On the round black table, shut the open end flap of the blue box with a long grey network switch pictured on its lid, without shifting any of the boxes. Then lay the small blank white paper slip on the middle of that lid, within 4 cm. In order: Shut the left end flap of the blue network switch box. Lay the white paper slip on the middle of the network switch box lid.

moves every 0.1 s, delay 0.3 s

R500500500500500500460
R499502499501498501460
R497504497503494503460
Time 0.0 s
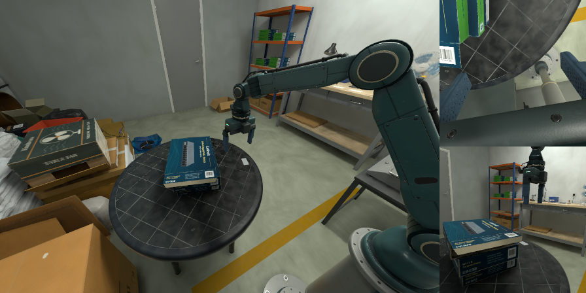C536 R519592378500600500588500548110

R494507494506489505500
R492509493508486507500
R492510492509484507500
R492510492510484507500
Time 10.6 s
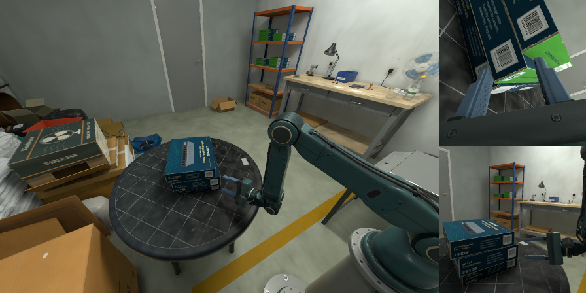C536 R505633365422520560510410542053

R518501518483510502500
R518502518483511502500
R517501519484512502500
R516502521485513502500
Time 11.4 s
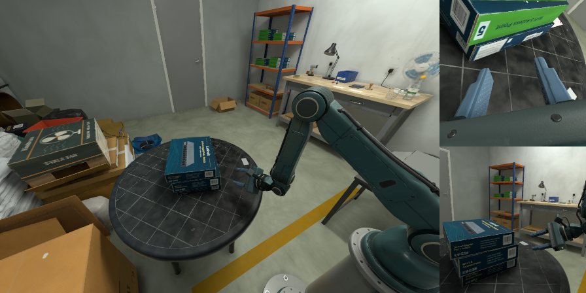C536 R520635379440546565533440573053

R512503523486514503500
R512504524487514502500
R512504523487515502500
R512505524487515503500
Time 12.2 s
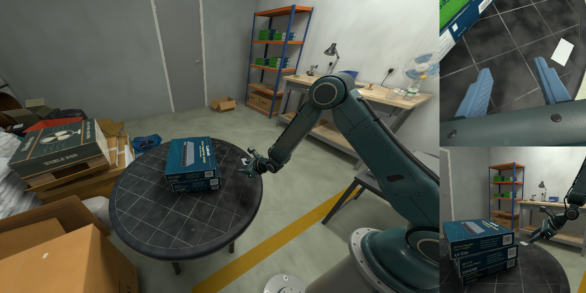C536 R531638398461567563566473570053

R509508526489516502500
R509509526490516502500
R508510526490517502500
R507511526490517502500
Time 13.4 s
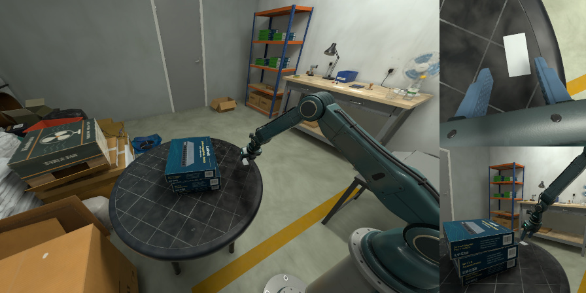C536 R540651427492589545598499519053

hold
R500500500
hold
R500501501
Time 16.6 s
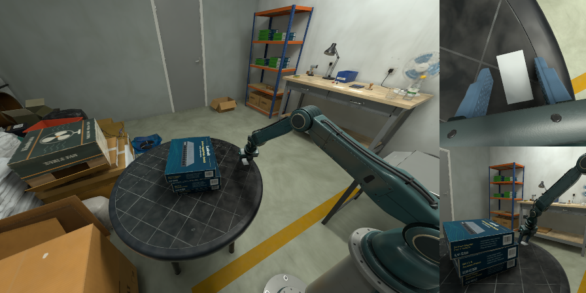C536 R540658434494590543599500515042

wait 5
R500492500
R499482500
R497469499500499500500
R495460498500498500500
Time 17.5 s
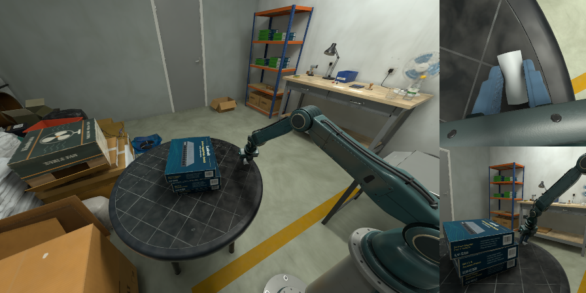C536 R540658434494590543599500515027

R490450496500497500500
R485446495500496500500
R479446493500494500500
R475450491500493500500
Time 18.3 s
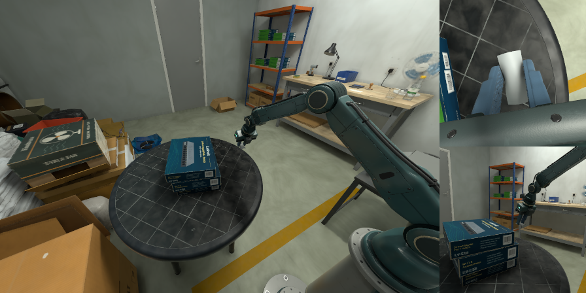C536 R528621429488590542596500526027

R449476481501486501500
R448483480501485501500
R446490479500485501500
R444494479500485500500
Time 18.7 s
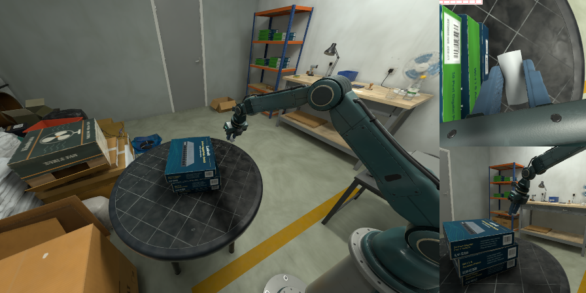C536 R509608422481589540590500543027

R444499479501485500500
R444503479501485501500
R445507479501486501500
R446510479501487501500
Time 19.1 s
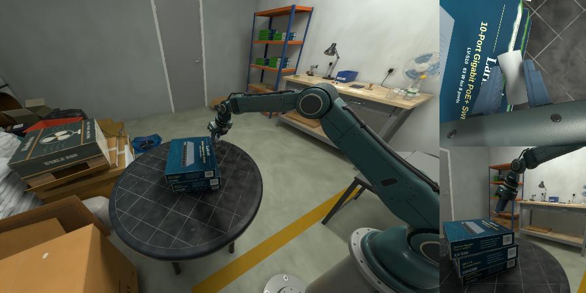C536 R487605414473589536579500561027

R456513483500489501500
R467515487500491501500
R479516492
R487515495501497501500
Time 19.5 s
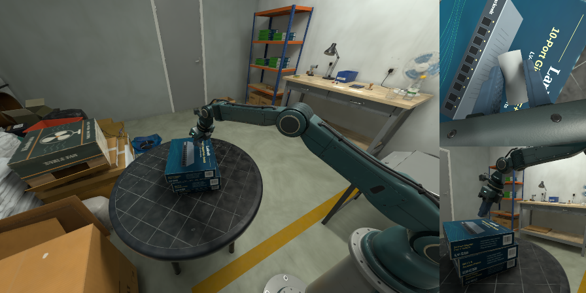C536 R466609406466589531566500575027

R494512499
R498508500500499500500
R499504500
R500501500
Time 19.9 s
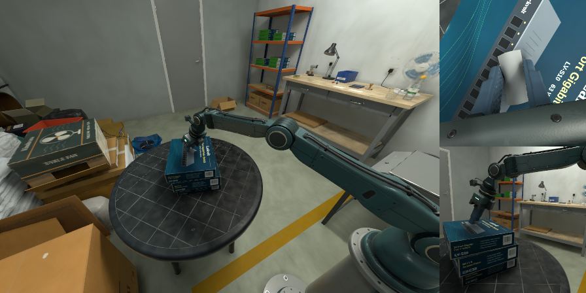C536 R460615403463588530562500578027

hold
hold
hold
R500500500500500500530
hold
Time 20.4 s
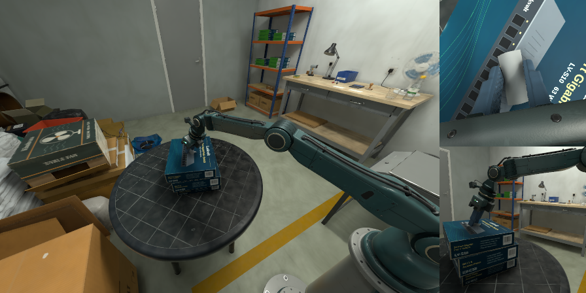C536 R459616403463588529562500578027

hold
hold
hold
hold
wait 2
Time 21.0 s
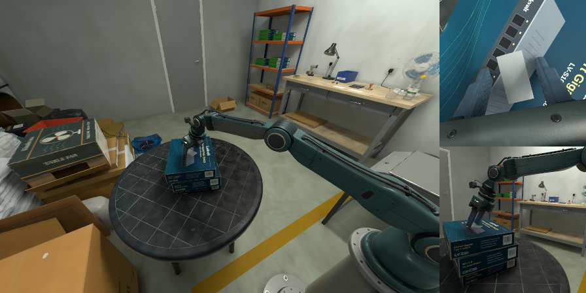C536 R459616403463588529562500578057

R500499500
R500498500
R501492499
R504485497
R509474493
R515464488
R522459483
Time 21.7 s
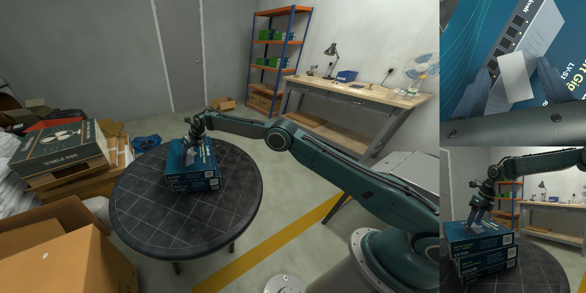C536 R460614403463588529562500578057

R528460478
R529467477
R523477481
R515487488
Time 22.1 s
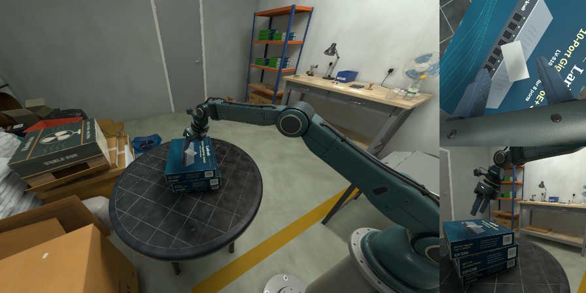C536 R467599398463588529562500578057

R507494495
hold
R500500500
hold
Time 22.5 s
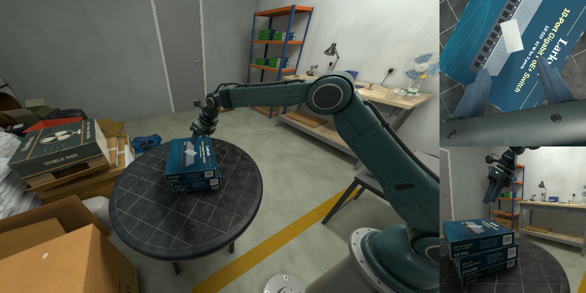C536 R475591391463588529562500578057

hold
hold
hold
hold
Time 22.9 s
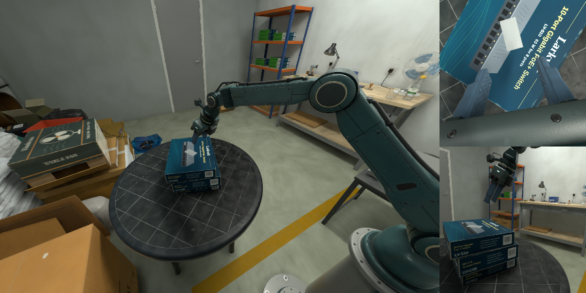C536 R475591391463588529562500578057

hold
hold
hold
hold
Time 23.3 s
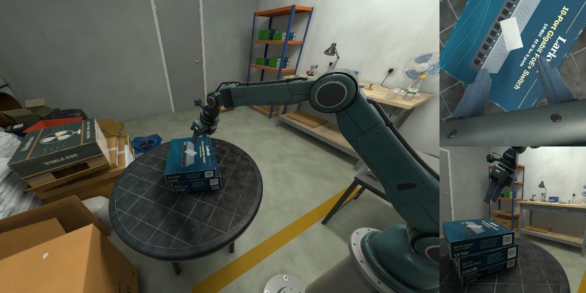C536 R475591391463588529562500578057

done
